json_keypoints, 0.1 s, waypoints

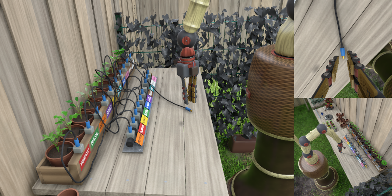R 474 42 65, -4 5 -100, -77 -64 0, 22. Base. Camera 524 1026 579, 13 -88 -45, -99 -11 -7
{"arm": {"points": [478.9, 36.0, 184.3, 490.2, 55.4, 64.5, 457.4, 28.4, 64.6]}, "base": [0.0, 0.0, 0.000]}

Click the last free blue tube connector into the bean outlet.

{"arm": {"points": [479.0, 35.0, 184.0, 490.2, 54.3, 64.3, 457.5, 27.4, 64.3]}}
